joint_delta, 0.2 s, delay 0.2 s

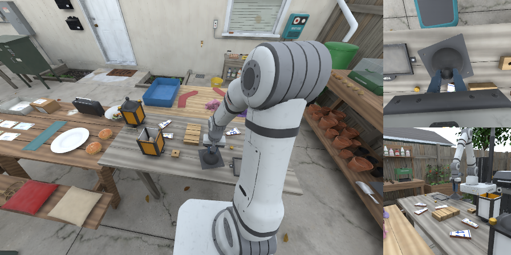R joints -11 18 133 -1 29 15, 422 67 136, -1 -1 -100, 5 100 -1, 25. Torso joints 577. Base. Camera 3 155 760, 69 5 -72, 7 -100 0

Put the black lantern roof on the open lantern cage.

R392464417503614434492 B500500500
